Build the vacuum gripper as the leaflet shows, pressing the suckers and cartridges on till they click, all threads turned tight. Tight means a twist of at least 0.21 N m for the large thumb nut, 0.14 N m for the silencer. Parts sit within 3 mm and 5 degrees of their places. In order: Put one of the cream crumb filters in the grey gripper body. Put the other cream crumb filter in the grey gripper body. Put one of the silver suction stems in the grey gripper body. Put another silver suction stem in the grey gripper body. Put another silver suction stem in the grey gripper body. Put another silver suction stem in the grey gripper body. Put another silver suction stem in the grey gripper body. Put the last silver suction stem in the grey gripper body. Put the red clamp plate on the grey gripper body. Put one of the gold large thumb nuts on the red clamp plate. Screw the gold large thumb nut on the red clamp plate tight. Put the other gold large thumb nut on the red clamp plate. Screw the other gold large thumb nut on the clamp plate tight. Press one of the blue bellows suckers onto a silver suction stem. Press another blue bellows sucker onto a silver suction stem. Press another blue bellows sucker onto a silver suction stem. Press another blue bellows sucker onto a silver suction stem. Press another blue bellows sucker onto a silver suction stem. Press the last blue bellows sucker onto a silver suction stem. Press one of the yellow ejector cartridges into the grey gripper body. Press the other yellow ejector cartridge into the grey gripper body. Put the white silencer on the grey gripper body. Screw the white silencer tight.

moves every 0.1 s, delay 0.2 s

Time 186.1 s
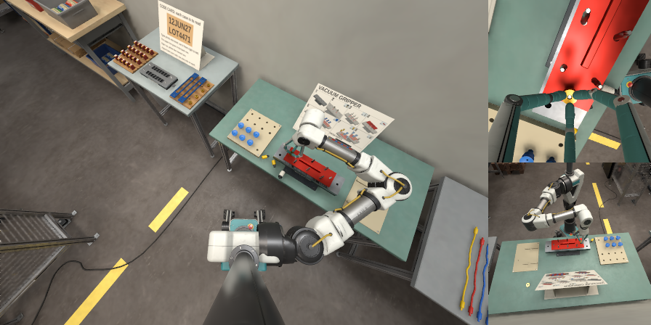C569 R567707347500600500442500418012t500487700i511506699m489507699e633648285

R499499499500426500500
R499499499501425500500
R499499499500425500500
R499500499500441500500e502501497
R499503498500469500500
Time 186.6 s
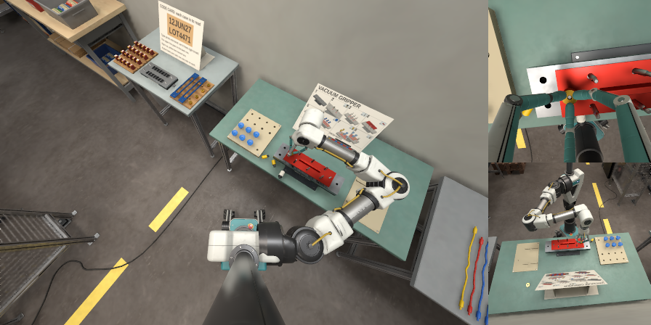C569 R567707348500600500541500409012t500487700i511506699m489507699e632649286

R498504499500504500500
R498504498500536500500
R499504499500558500500
R499504499500569500500m499499501
R499503499500573500500i499500501e502499497
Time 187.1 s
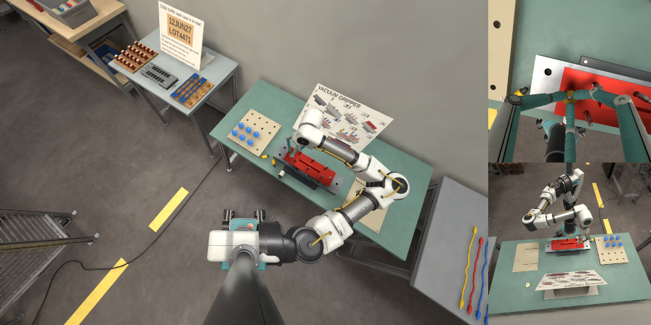C569 R567708348500600500555500417012t500488699i512506699m490507699e633650286

R499503499500575500500t500499501
R499504499499575500500i498501501m498498501
R499504499499575501500
R499504499500575501500t500498500e502498496
R499504499500575500500
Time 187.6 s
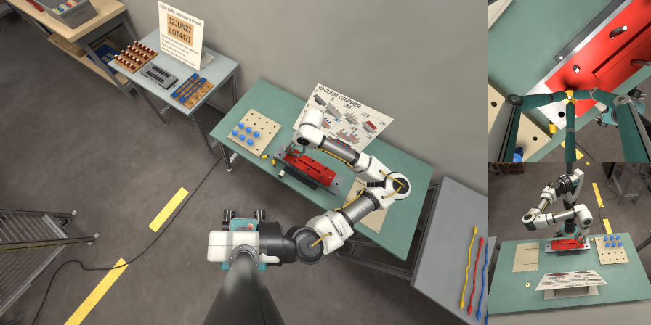C569 R567708348500600500460500408012t500488700i512506699m490507699e633649286

R499504499500576500500m497498500
R499504500499576500500
R499504500500576500500t500501500m498498501
R499504500500575500500i498502501m498499501e501500498
R499504500500575500500e502497496
